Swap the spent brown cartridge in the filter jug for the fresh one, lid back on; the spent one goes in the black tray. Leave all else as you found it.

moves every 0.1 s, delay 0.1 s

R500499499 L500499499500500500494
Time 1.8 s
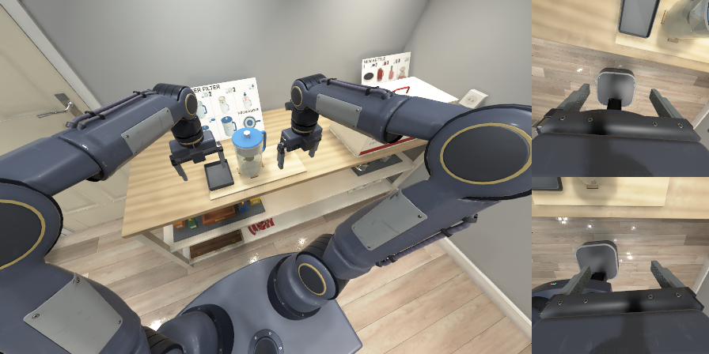C553 R525611351500600500590500545110e562535284 L451610338500600500589500545110e434538263

L504499507503502501500
L510499521507504502483
L517499535511507503500
L523498547514509503478
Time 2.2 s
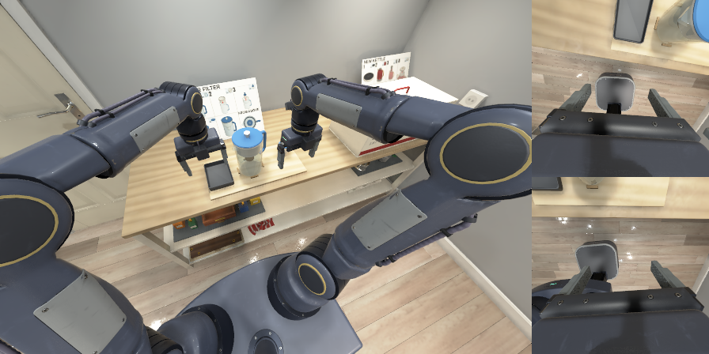C553 R525611351500600500590500545110e562535284 L455609347498600508592499540093e437540266

L525498552516510504500
L526498553517510504489
L527497555518510504500
L527496555518510504490
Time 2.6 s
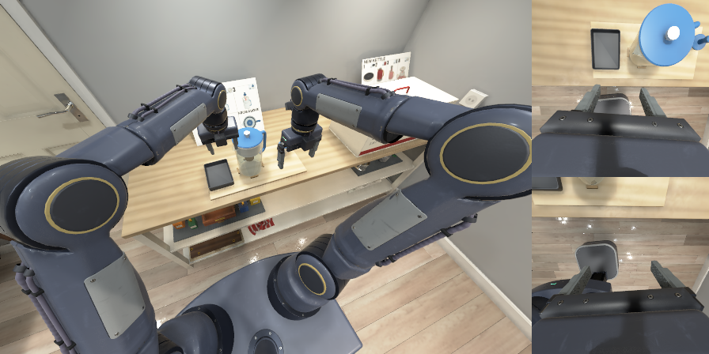C553 R525611351500600500590500545110e562535284 L466609369495595531597497526072e445546276

L527496554517510504500
L526496553517511505495
L524496548516510504500
L519496537513507503500
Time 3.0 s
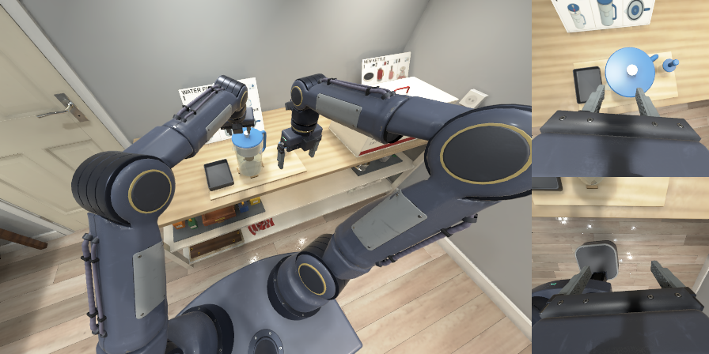C553 R525611351500600500590500545110e562535284 L476608391495585552599499511056e453554286

R499499498 L511497523509505502500
L505498510
hold
hold
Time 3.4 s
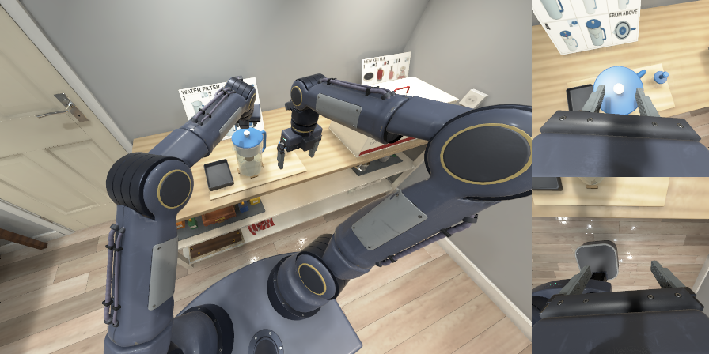C553 R525611351500600500590500545110e562535284 L480607397496581559600500506056e456558289

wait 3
L499498498
L498498497
hold
L499499498
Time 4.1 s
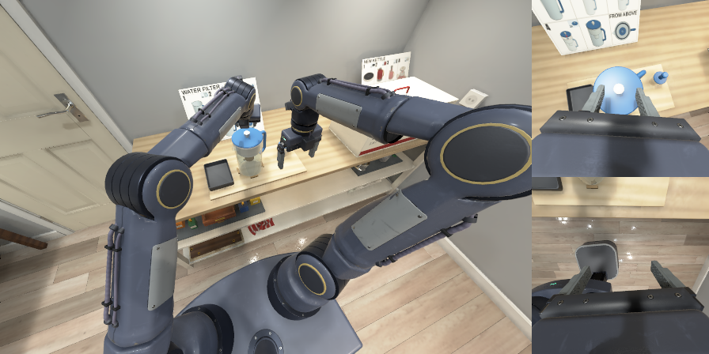C553 R525611351500600500590500545110e562535284 L479607397496581559600500506056e455557288

hold
hold
L499504502
L498511507
L498521511
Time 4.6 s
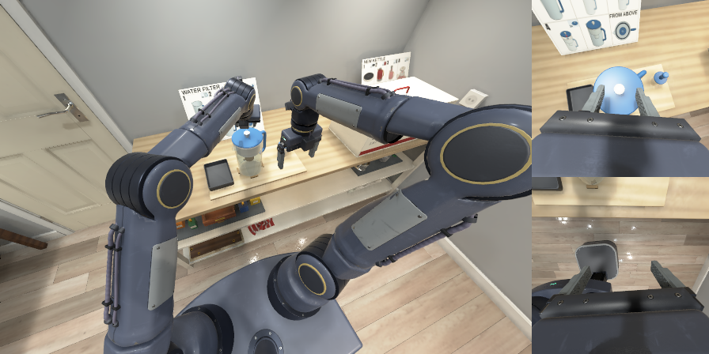C553 R525611351500600500590500545110e562535284 L479609399496581559600500506056e455559290

L498527510
L499528506
L499523502500500500460
L499514499500500500460
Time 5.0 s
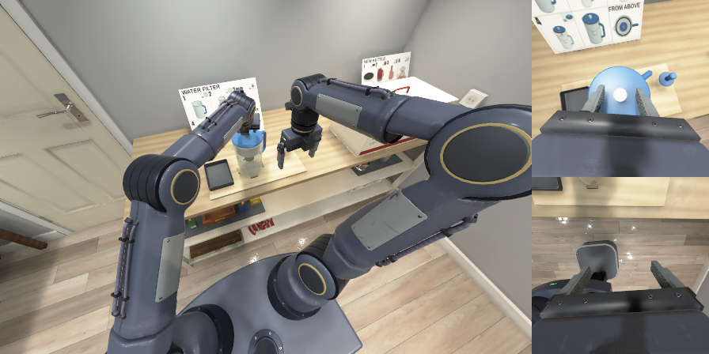C553 R525611351500600500590500545110e562535284 L479620402496581558600500506056e456563294

L499507498501500500460
L500502498
hold
L499499499500500500460
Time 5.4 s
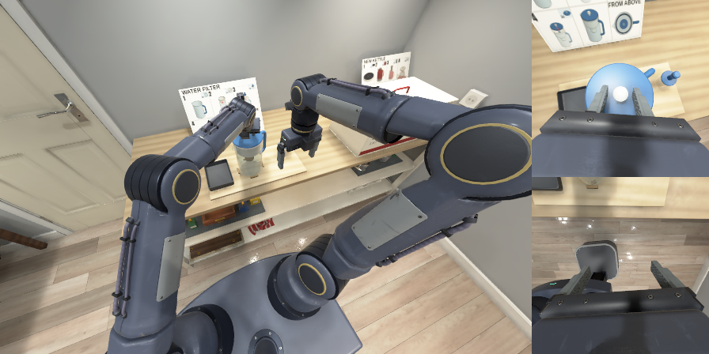C553 R525611351500600500590500545110e562535284 L479623402496581559600500506029e456563294

L499499499500500500470
hold
hold
L500488498500499500500
R498500500501500500494 L497477497500498500500
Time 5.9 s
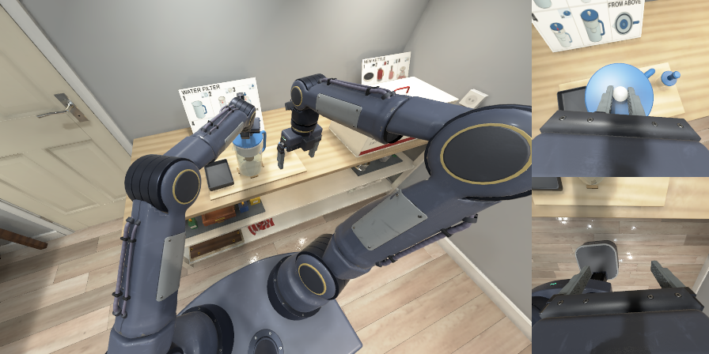C553 R525611351500600500590500545110e562535284 L478622402496581559600500507024e456563294

R491501508502500501500 L488467494500497499500
R482502518504500502484 L476466489500496499500
R472504529506500502500 L461476483500496500500
R465505536507501503474 L451488477500496500500
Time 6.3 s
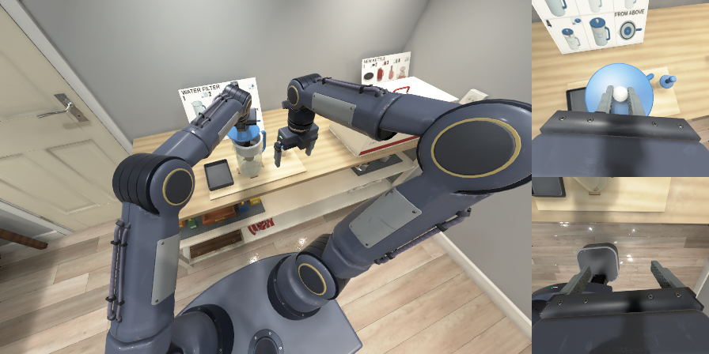C553 R520612357498600504590500544105e557535290 L472610399494581559599500511024e451556288

R463505538508501504500 L447495475500496500500
R462505540509501504489 L445496475500496500500
R463505539509500504500 L448496475500496500500
R462506541509500504490 L445496475499495500500
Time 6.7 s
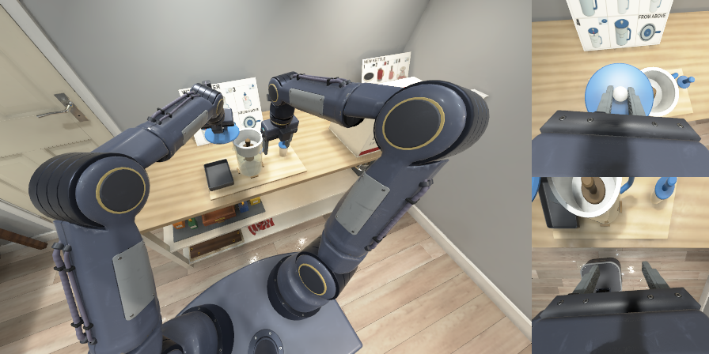C553 R505614373494599514590500543073e547536302 L450608389490581558599500517024e439547278

R462505541509500505500 L445496474499495500500
R462505541509501505490 L446496475500495500500
R463505540509501504500 L446496475500496500500
R465504537508500504495 L447496475500496501500
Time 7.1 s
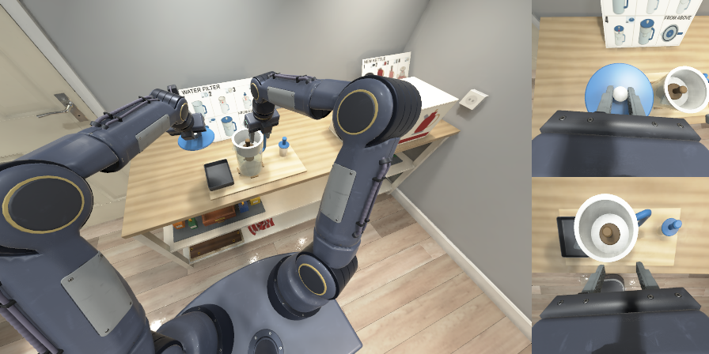C553 R489617391488596526590500543053e536541313 L428607379487581558597499524024e429542268

R472503530507500503500 L448496475500495500500
R480502523506500502500 L450495476500495500500
R489500512 L457496480500497500500
R496499504501500501500 L469497485500498500500
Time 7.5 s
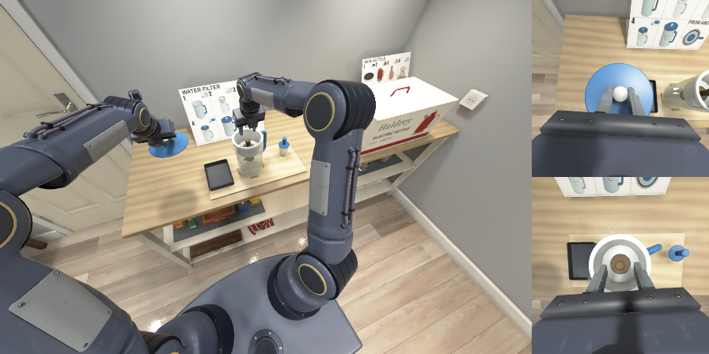C553 R478619402485593534590499543047e529545319 L406605369483581557596500529024e421540259

L484498492
L495499497
hold
L500499499500499501500
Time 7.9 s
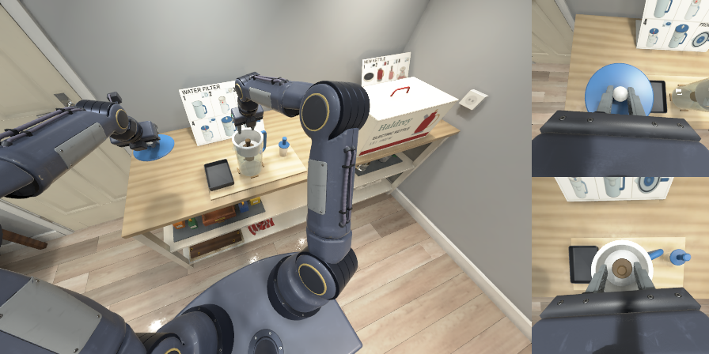C553 R478619403484593534590500543047e529545320 L400605367482581556595499531024e420540258

hold
L501499499500500500500
hold
hold
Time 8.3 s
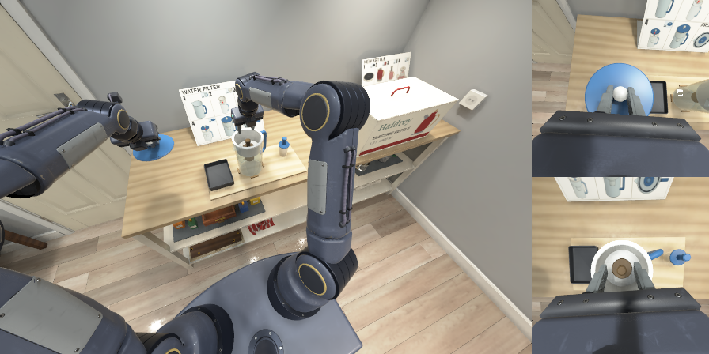C553 R478619403484593534590500543047e529545320 L400605367482581556595500531024e420540258

hold
hold
R500499498 L501499499
hold
hold
L501499499
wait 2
R501509498
R502520498
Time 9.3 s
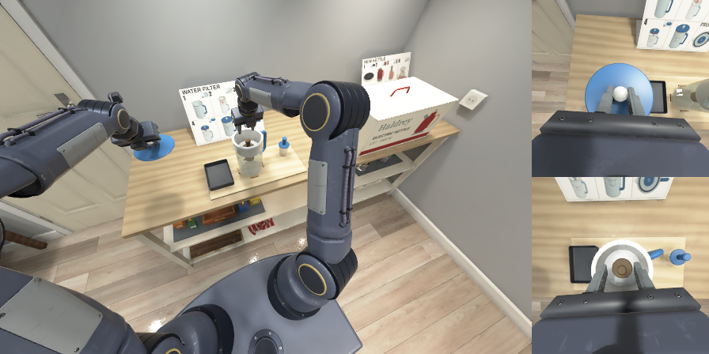C553 R478619403484593534590500543047e529545320 L400605367482581556595500531024e420540258

R502531499
R501535499
R501532499
R501522499501500500460
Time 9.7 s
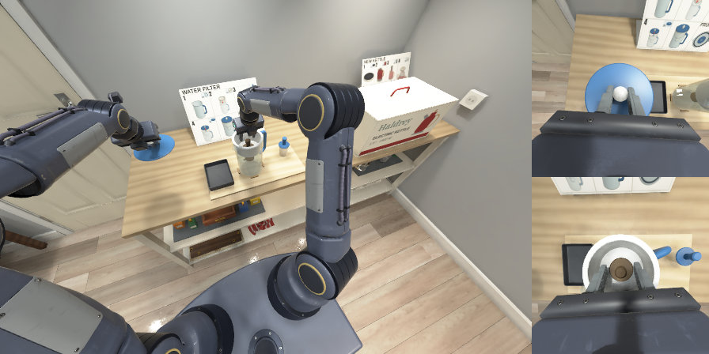C553 R478632402484593533590500543047e528547323 L400605367482581556595500531024e420540258

R501512499501500500460
R500505498500500500460
R500501499500500500460
R500499499500500500472
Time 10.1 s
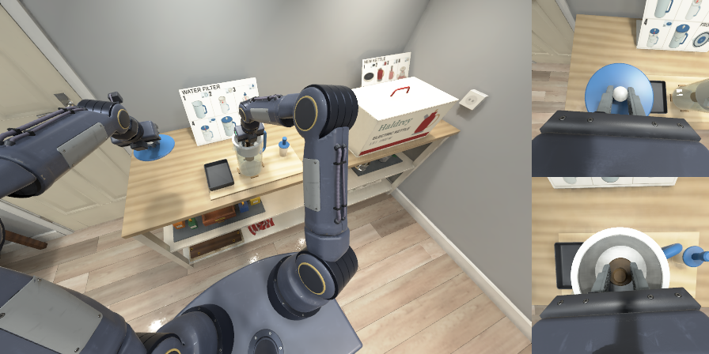C553 R478637402484593534590500543023e527548324 L400605367482581556595500531024e420540258

hold
hold
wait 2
R500486499
R500471499
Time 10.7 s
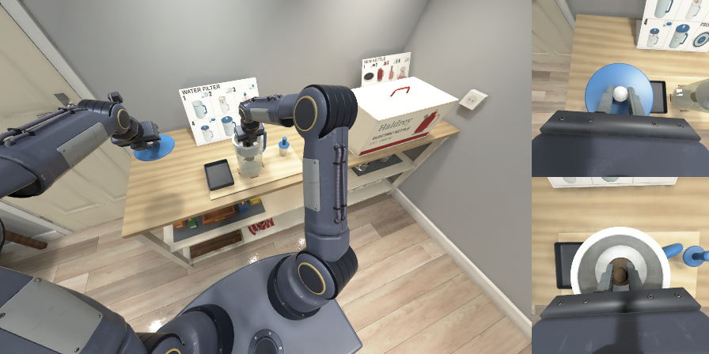C553 R478637402484593534590500543023e527548323 L400605367482581556595500531024e420540258

R500458499
R500453499
R499449499
R496449497
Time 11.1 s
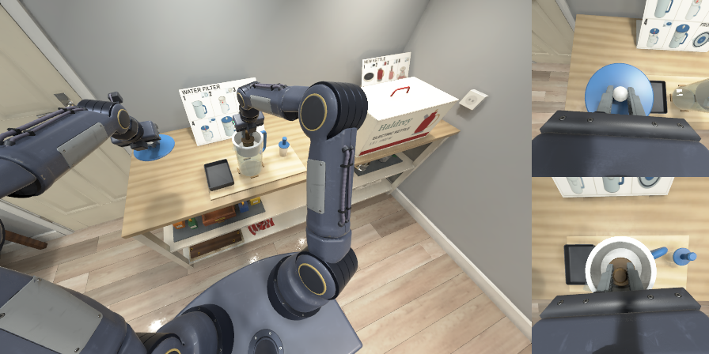C553 R478620403484593534590500543023e530544319 L400605367482581556595500531024e420540258

R485450493
R472458488
R459473483
R451488480
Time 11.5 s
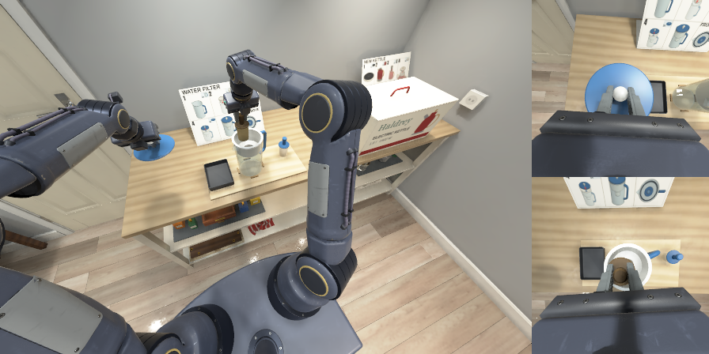C553 R470601399484593534590500543023e525543316 L400605367482581556595500531024e420540258

R448501479
R450510480
R455524481
R464535484
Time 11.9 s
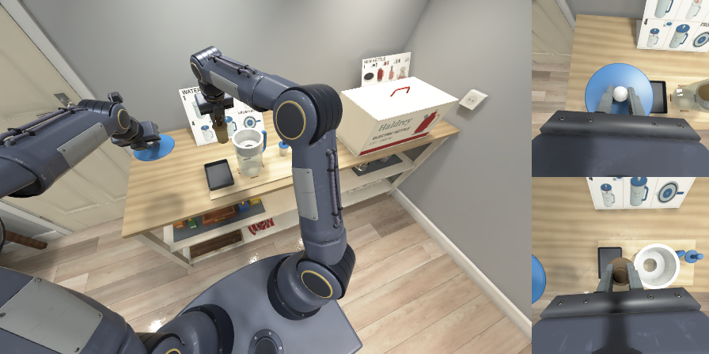C553 R449603391485593534590499543023e513546316 L400605367482581556595500531024e420540258

R476545489500500501500
R486551494
R495554497
R500553498
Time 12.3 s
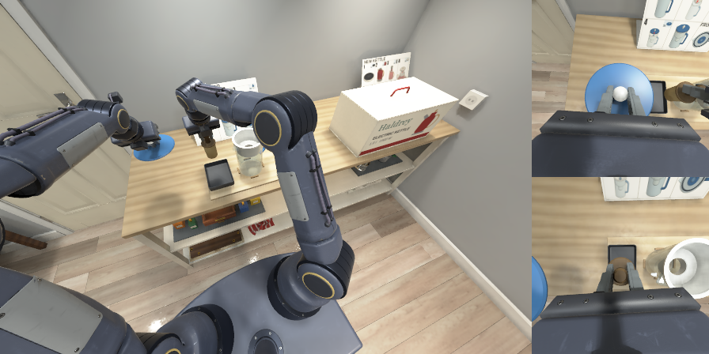C553 R440623387484593534590500543023e506550318 L400605367482581556595500531024e420540258

R502545499
R501533499
R501516499
R501505499
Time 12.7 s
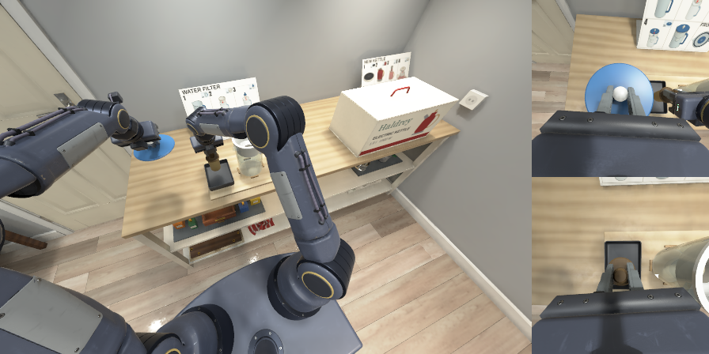C553 R440640387484593534590500543023e503553320 L400605367482581556595500531024e420540258

hold
hold
R499509499
R498519498
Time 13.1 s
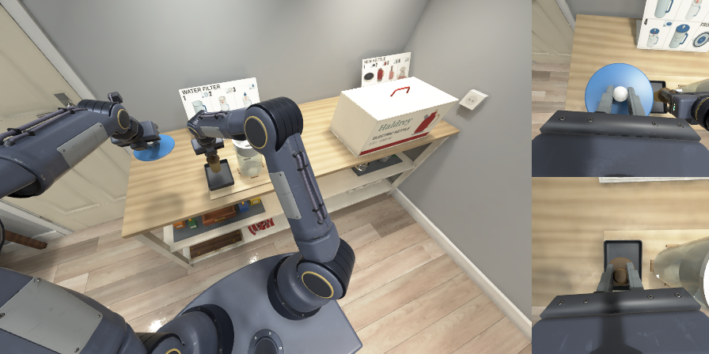C553 R439642387484593534590500543023e503554321 L400605367482581556595500531024e420540258

R498526498
R499524499
R500520499
R501513499500500500529
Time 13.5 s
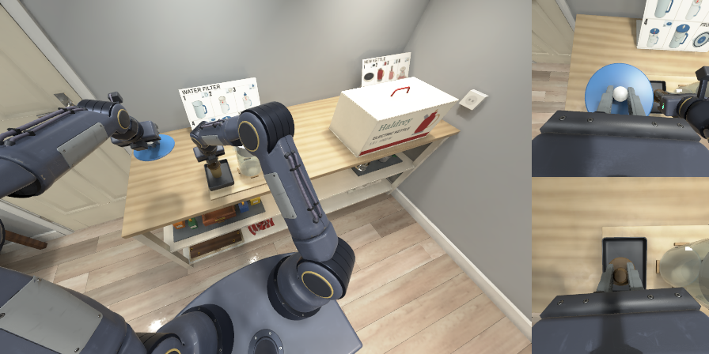C553 R439652387484593534590500543023e499557323 L400605367482581556595500531024e420540258

R501506499
hold
hold
hold
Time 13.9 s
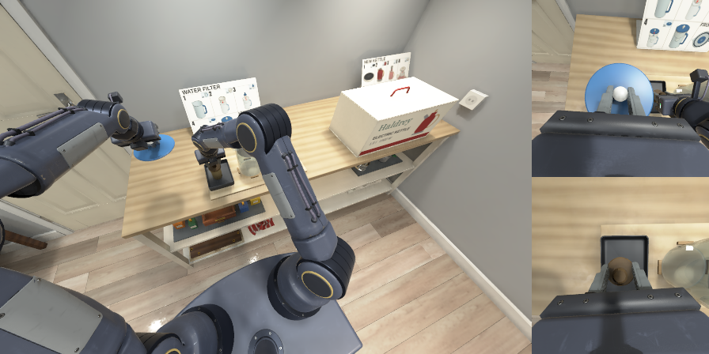C553 R439654387484593534590500543052e499558323 L400605367482581556595500531024e420540258

hold
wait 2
R500485499
R500470499
R501455499
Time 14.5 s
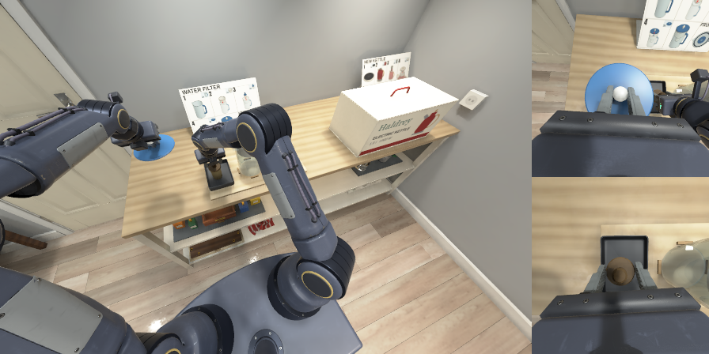C553 R439650387484593534590500543052e500556322 L400605367482581556595500531024e420540258

R504449500
R511447504
R520450509
R532461515
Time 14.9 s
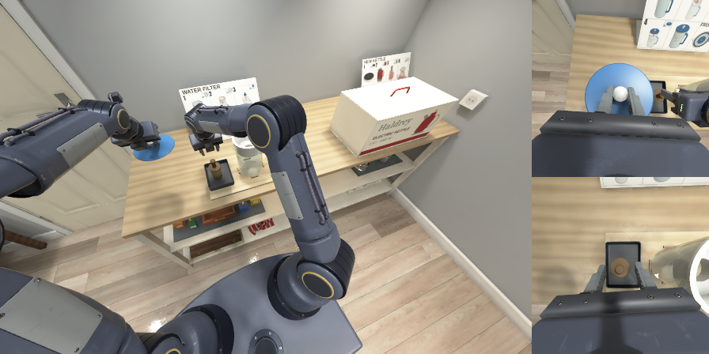C553 R441630388484593534590500543052e508549319 L400605367482581556595500531024e420540258

R541472520
R547486522
R549494522
R552498524
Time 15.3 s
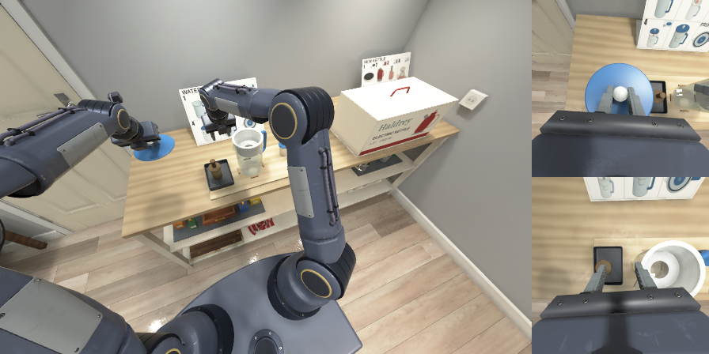C553 R458620397484593534590500543052e520546320 L400605367482581556595500531024e420540258

R551499524
R551500524
R550499523
R552499524
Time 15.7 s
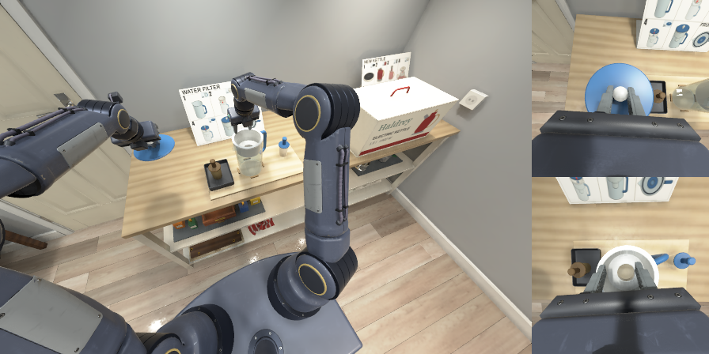C553 R480620407484593534590500543052e530547323 L400605367482581556595500531024e420540258

R551499523
R551499524
R549500523
R549505523
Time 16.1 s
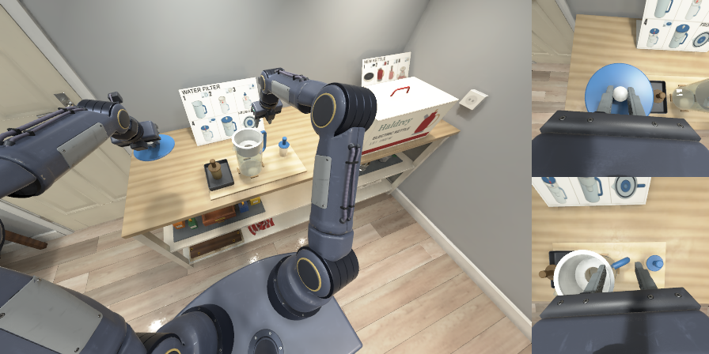C553 R501620418484593534590500543052e538550326 L400605367482581556595500531024e420540258

R547513522
R539526518
R529537513
R517537507
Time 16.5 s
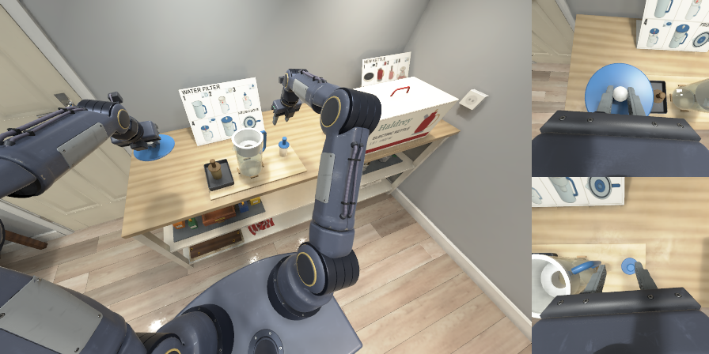C553 R518628427484593533590500543052e544556333 L400605367482581556595500531024e420540258

R507529502
R501515499
R500505498
hold
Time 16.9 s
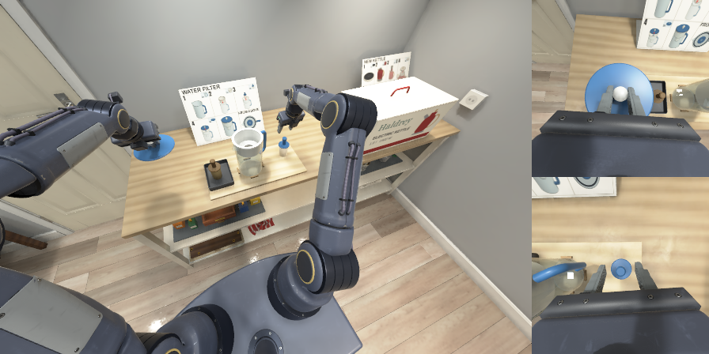C553 R522638428484593534590500543052e545559335 L400605367482581556595500531024e420540258

hold
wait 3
R499498499
hold
hold
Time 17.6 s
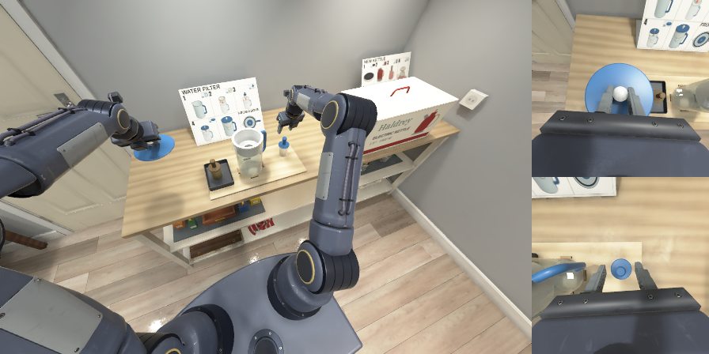C553 R521638428484593534590500543052e545559335 L400605367482581556595500531024e420540258

hold
R500508498
R500518497
R500528497
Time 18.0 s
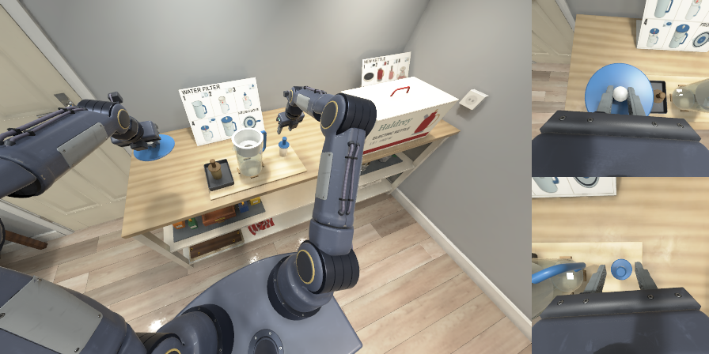C553 R521642428484593534590500543052e545559336 L400605367482581556595500531024e420540258

R499531498
R499528499
R500520499501500500460
R500511499501500500460
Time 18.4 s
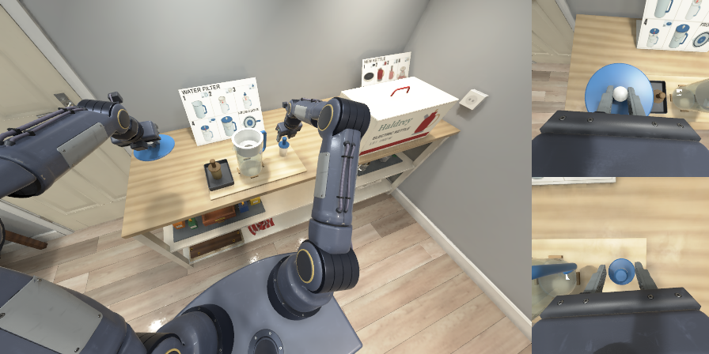C553 R521653428484593534590500543052e544563339 L400605367482581556595500531024e420540258

R500504498500500500460
hold
R500499499500500500460
R500499499500500500466
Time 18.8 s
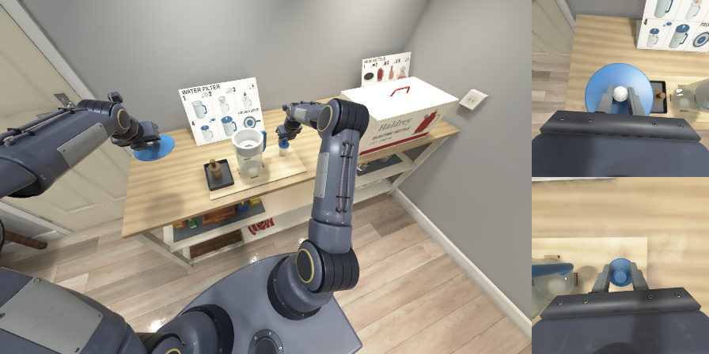C553 R521655428484593534590500543024e544564339 L400605367482581556595500531024e420540258

hold
hold
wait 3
R500486499
R500471499
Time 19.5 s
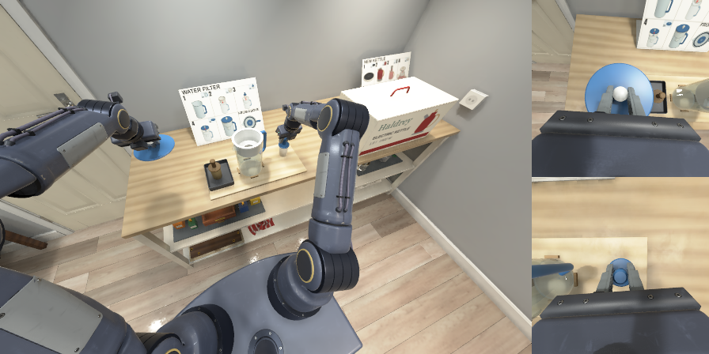C553 R521653427484593533590500543023e545563338 L400605367482581556595500531024e420540258

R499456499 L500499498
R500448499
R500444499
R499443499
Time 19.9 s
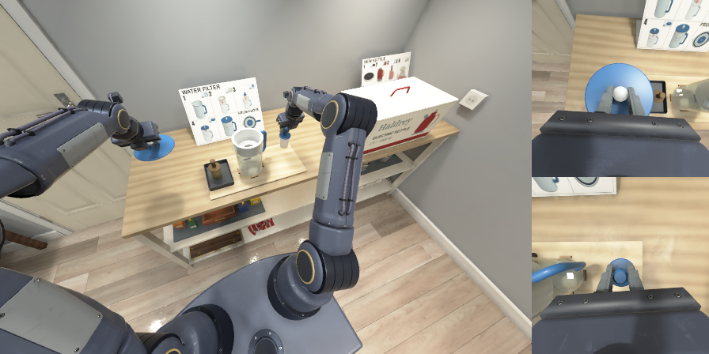C553 R521633428484593534590500543023e545557333 L400605367482581556595500531024e420540258

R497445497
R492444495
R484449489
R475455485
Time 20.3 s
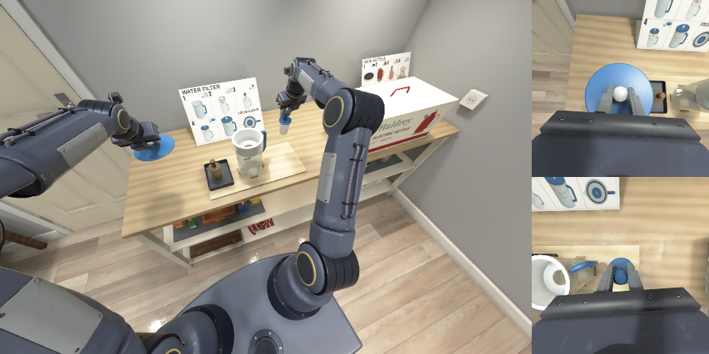C553 R518611426484593534591500543023e543552329 L400605367482581556595500531024e420540258

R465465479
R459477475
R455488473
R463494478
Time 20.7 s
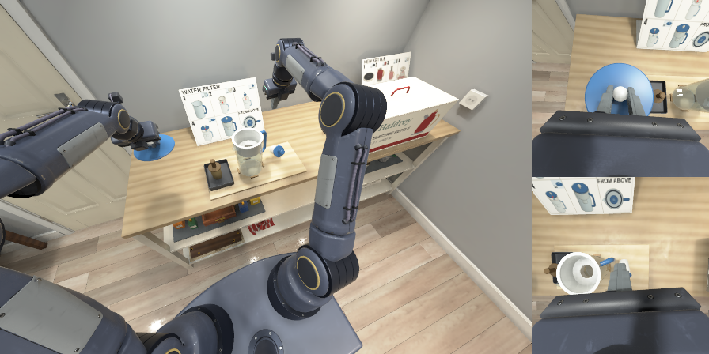C553 R502600416484593534591500543000e538547322 L400605367482581556595500531024e420540258

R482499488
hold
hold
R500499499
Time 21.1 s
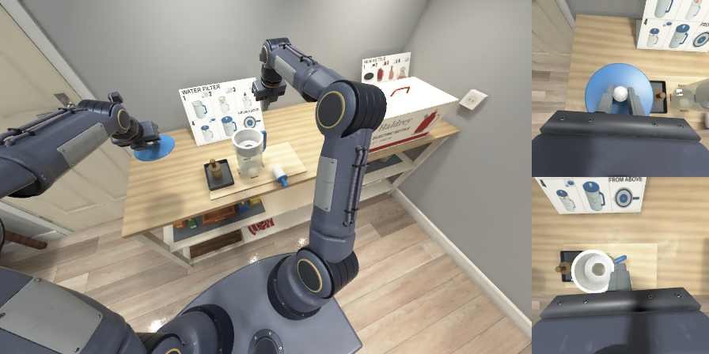C553 R498600414484593534591500543000e537546321 L400605367482581556595500531024e420540258

hold
R502502495502500500510
R508508488505501502500
R515515479509501504523
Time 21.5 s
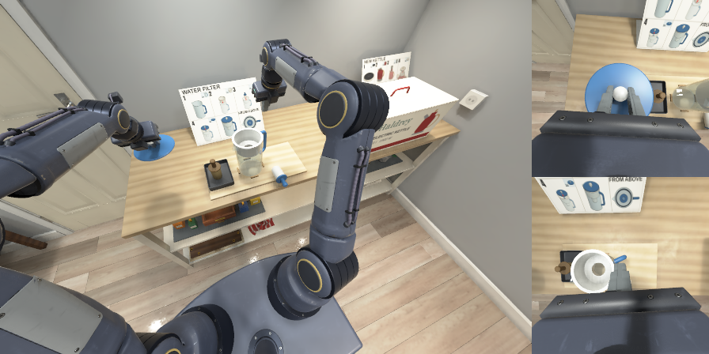C553 R499602412483592537591500542000e539544318 L400605367482581556595500531024e420540258

R522523470512501505500
R524528465514501506529
R524532463515501506500
R523534464515501506511
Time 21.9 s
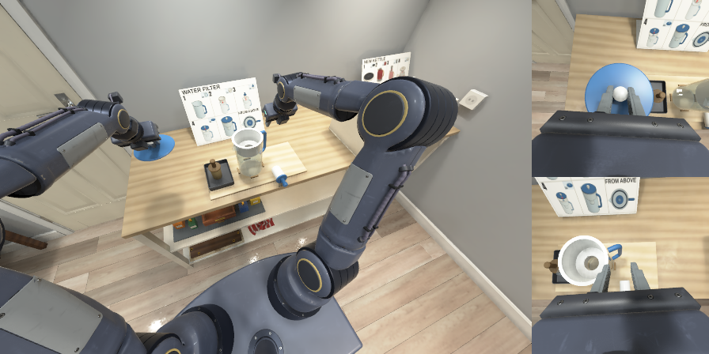C553 R508613399477581554591499540038e552537301 L400605367482581556595500531024e420540258

R521535466515502506500
R518532470513502506500
R510525477509500505500
R505518484506499503500
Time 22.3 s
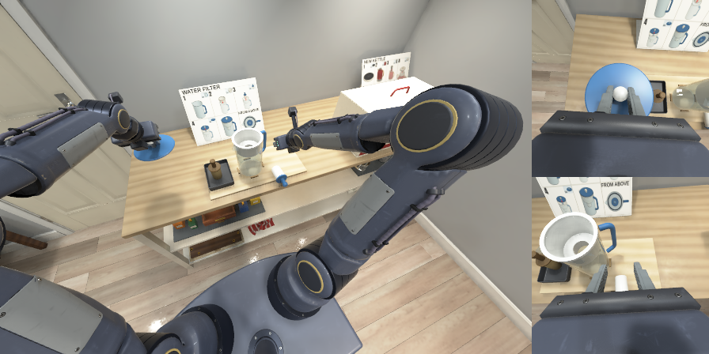C553 R516626388472568568592500539048e555535293 L400605367482581556595500531024e420540258

R504514489505500502500
R506513489505501502500e481497504
R508514489505501502500e482498507
R507519486508501503500e478501516
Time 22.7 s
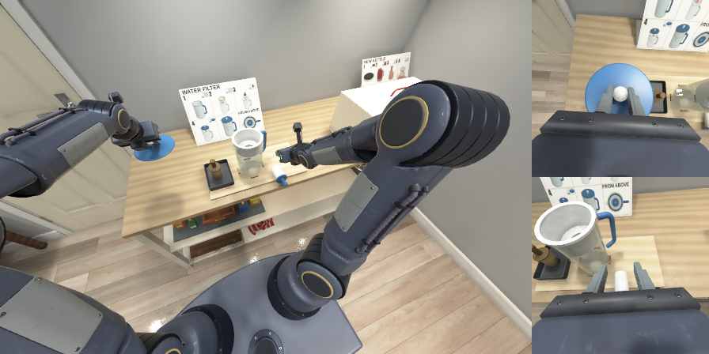C553 R517633383470562573592500539048e548534295 L400605367482581556595500531024e420540258

R511531481511501504500e472509536
R513538477513501505500e471522559
R512540476514501506500e479538578
R511538478514502506500e492554584
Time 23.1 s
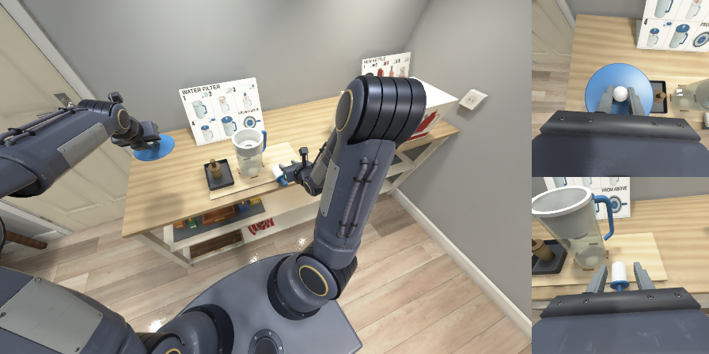C553 R522647375467547582593499537048e538542316 L400605367482581556595500531024e420540258

R509531481511502505500e502559572
R506521486508501504500e504550551
R503510492505500502500e502530527
hold
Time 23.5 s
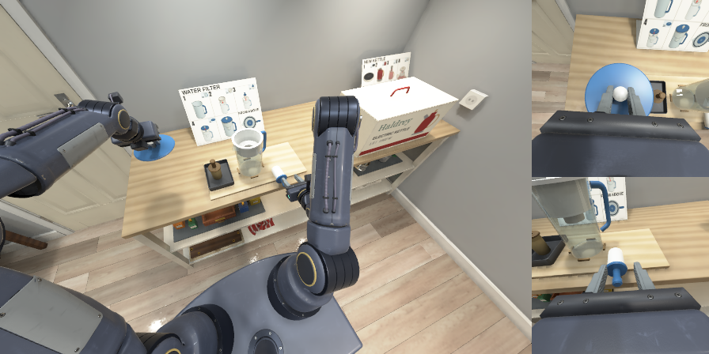C553 R525658369467535588594500535048e538562339 L400605367482581556595500531024e420540258

hold
hold
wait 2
R500499500
hold
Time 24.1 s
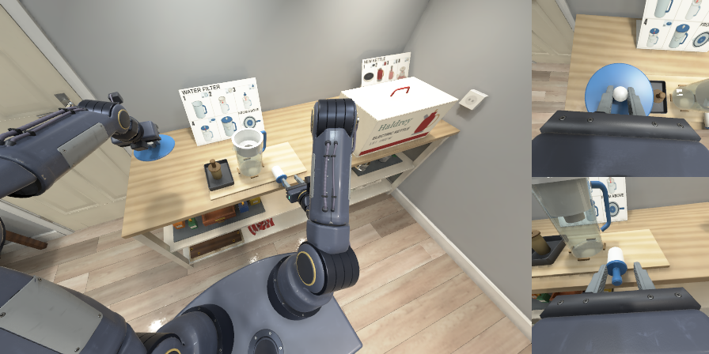C553 R525657369467534588594500535048e539562339 L400605367482581556595500531024e420540258

hold
R497509500507499502500
R493519501513498505500
R491527503517498507500e505581542
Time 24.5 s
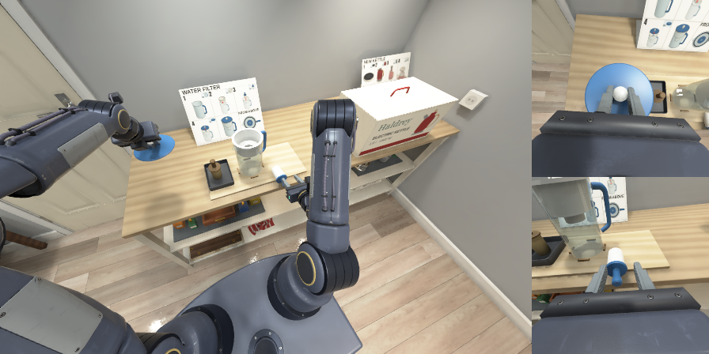C553 R524660370465528589593500536048e538575347 L400605367482581556595500531024e420540258

R491524505517498507500e517575527
R492519508515498507500e520556516
R492512512512498505460e519538506
R494506510507499503460e515517502
